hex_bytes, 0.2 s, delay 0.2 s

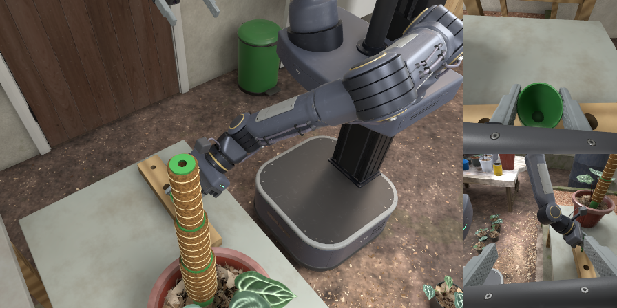R -89 465 842, 51 38 -77, -78 -17 -60, 110. L -128 729 502, -73 55 -41, -49 0 87, 47. Camera 814, 0 75 66, 100 0 0

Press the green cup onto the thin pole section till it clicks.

8008008008008008000009F97626E282F8027E4A97
